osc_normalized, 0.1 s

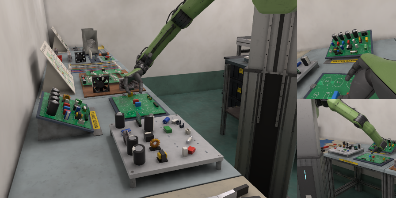R 232 -552 34, 47 59 -66, 79 -61 2, 23, tips 16 20 125, 15 74 125, 6 43 74, -10 40 66. Base. Camera 1191 185 414, -78 -53 -33, -56 83 -2

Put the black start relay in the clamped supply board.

[0.000, -0.001, 0.026, 0.000, 0.000, 0.000, 0.53, 0.000, 0.000, 0.000, 0.000, 0.000, 0.000, 0.000, 0.000, 0.000, 0.000, 0.000, 0.000, 0.000, 0.000, 0.000]
